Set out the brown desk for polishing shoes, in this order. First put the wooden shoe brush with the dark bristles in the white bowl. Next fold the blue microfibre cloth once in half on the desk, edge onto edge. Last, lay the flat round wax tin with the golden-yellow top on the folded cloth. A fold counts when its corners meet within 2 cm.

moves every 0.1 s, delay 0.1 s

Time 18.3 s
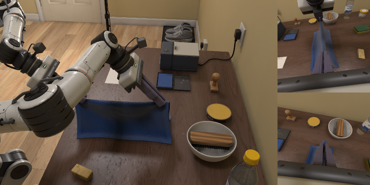C538 R519641417564577495491501400007e454586348 L455640423576564494491500400003e379594498

R501482509e498489511 L501482510
R503505525e503492524 L503505525
R504517536 L504517536
R504518540 L504518539
R503518541 L503519542
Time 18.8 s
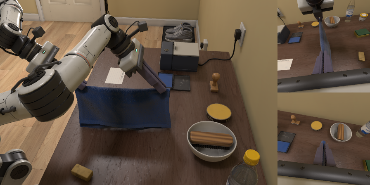C538 R520632424564577494491500400007e454582356 L456631430576564493491500400003e375592504

R504521542 L503521542
R504525540 L504525540
R503528537 L503529536
R503530533 L503531533
R503531529 L502531529
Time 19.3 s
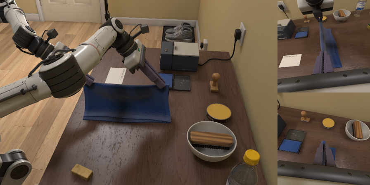C538 R522644446564577494491500400007e457586379 L457644451576564493491500400003e365602519

R502529525 L502529525
R502526523 L502527523
R502524521 L502524521
R502522519 L502522519
R501518515 L501518515
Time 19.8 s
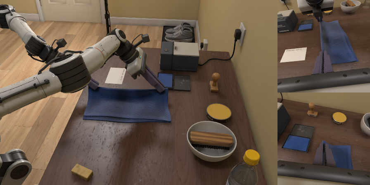C538 R523660460564577494491500400007e456595394 L459659465576564493491500400003e358611527

R501513511 L501513511
R501507506 L500507506
hold
hold
hold
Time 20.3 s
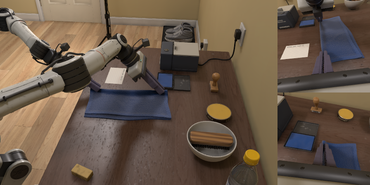C538 R523666465564577494491500400007e455600399 L459665470576564494491500400003e356615529

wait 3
R500501499
hold
R500500500
hold
hold
R500500500500500500523 L500500500500500500527
hold
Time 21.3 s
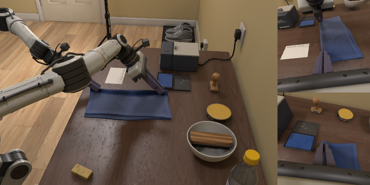C538 R523666465564577495491500400007e455599399 L459665470576564494491500400003e356615529

hold
hold
hold
hold
R500497500 L500497500
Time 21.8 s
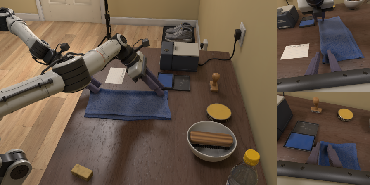C538 R523666465564577495491500400030e455599399 L459665470576564493491500400030e356615529

R500491500 L500491500
R503482497500499499510 L498481501500500500512
R509472493500498497500e500484491 L495471503
R519473486500497495540 L491469506500500500540
R531484477500496491500 L485476508500500500540
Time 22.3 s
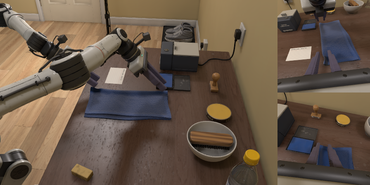C538 R526656463567574496493501400030e455595397 L457656471576564493491500400030e354610529

R541494470500495488540 L481483511500500500540
R546497466500494487540 L479487512500500500540
R547497465501493486536 L475486514500500500540
R548498464501493486500 L470483517500500500534
R545498466500493487500e507516468 L467480519500500500517
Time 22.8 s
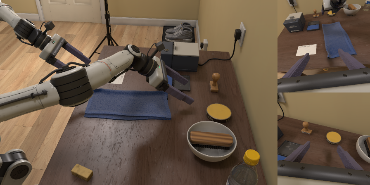C538 R549653446582557504504502400104e460596380 L445646478577564494491500400121e343604535

R540497470500494488500 L466481519
R531498476500496490500 L471484516
R520498484500497493500 L481489511
R510499492 L490495506
L496498502
